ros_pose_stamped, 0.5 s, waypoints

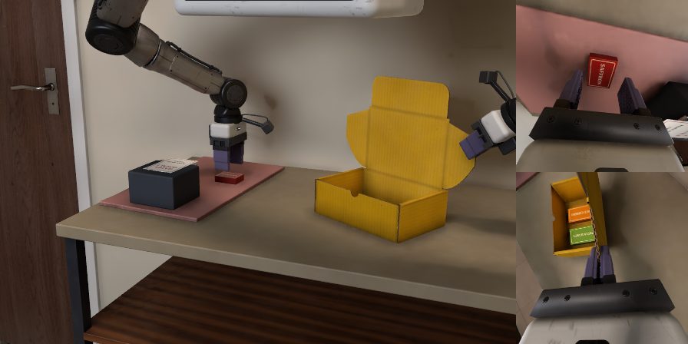R 429 -147 174, 21 73 -64, 95 -30 -2, 2. L 435 434 60, 0 0 -100, -99 -11 0, 59. Base. Camera -752 -427 451, 80 53 -27, 55 -84 0
right_pose: {position: {x: 0.4287, y: -0.1471, z: 0.1739}, orientation: {x: -0.733, y: -0.534, z: -0.334, w: 0.257}}
right_gripper: {position: 0.0020}
left_pose: {position: {x: 0.4350, y: 0.4344, z: 0.0603}, orientation: {x: -0.746, y: 0.666, z: 0.000, w: 0.000}}
left_gripper: {position: 0.0585}
base: {forward: 0.0000, left: 0.0000, turn_left: 0.000}

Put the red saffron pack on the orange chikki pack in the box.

right_pose: {position: {x: 0.4288, y: -0.1474, z: 0.1739}, orientation: {x: -0.733, y: -0.535, z: -0.334, w: 0.257}}
right_gripper: {position: 0.0004}
left_pose: {position: {x: 0.4358, y: 0.4349, z: 0.0232}, orientation: {x: -0.743, y: 0.669, z: 0.000, w: 0.002}}
left_gripper: {position: 0.0580}
base: {forward: 0.0000, left: -0.0001, turn_left: 0.000}
